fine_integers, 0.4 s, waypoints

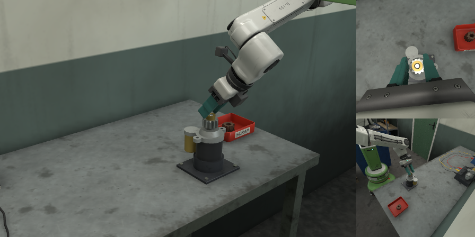R 785 137 176, 61 12 -78, 20 -98 0, 35. Camera -6 840 606, 73 -55 -40, -60 -80 2
78538,13730,17572,-28886,-2883,-10172,3451

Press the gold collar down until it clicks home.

78538,13675,18243,-28891,-2875,-10171,7451
